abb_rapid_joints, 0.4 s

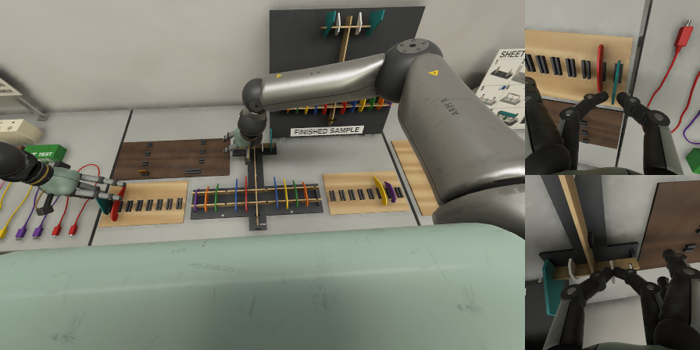R joints 85 11 -108 92 -59 -24 76, 556 33 61, 34 13 -93, -4 99 12, 0, tips 0 -8 144, 23 78 145, 0 7 146, -23 78 145. L joints 94 89 -113 100 -69 5 10, 376 524 79, 0 -15 -99, 1 99 -15, 11, tips 0 15 145, 23 -103 129, 0 -14 146, -23 -102 129. Torso joints 743. Base. Camera 117 -1 683, 45 -3 -89, -6 -100 0
T_ROB_R: MoveAbsJ [84.7,11.1,-108.3,91.8,-59.1,-23.9,76.4], vmax, fine, tool0;
T_ROB_R: g_MoveTo 0.0;
T_ROB_R: Set_thumb [0.0,-7.9,144.1];
T_ROB_R: Set_index [23.0,77.6,144.5];
T_ROB_R: Set_middle [0.0,7.2,146.0];
T_ROB_R: Set_ring [-23.0,78.1,145.2];
T_ROB_L: MoveAbsJ [93.8,89.1,-113.0,100.0,-69.2,4.8,9.9], vmax, fine, tool0;
T_ROB_L: g_MoveTo 11.3;
T_ROB_L: Set_thumb [0.0,15.4,144.8];
T_ROB_L: Set_index [23.0,-102.7,129.0];
T_ROB_L: Set_middle [0.0,-13.6,146.2];
T_ROB_L: Set_ring [-23.0,-102.3,129.4];
Set_torso [743.5];
Set_base [0.0,0.0,0.0];

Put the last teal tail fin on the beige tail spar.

T_ROB_R: MoveAbsJ [83.6,11.0,-108.9,91.1,-58.0,-24.6,75.6], vmax, fine, tool0;
T_ROB_R: Set_thumb [0.0,11.8,133.0];
T_ROB_R: Set_index [23.0,77.7,144.5];
T_ROB_R: Set_middle [0.0,-23.1,126.6];
T_ROB_R: Set_ring [-23.0,77.8,145.3];
T_ROB_L: MoveAbsJ [92.7,88.6,-113.6,99.5,-67.5,4.8,9.7], vmax, fine, tool0;
T_ROB_L: g_MoveTo 10.8;
T_ROB_L: Set_thumb [0.0,15.3,144.8];
T_ROB_L: Set_index [23.0,-102.9,129.4];
T_ROB_L: Set_middle [0.0,-13.8,146.2];
T_ROB_L: Set_ring [-23.0,-102.2,129.4];
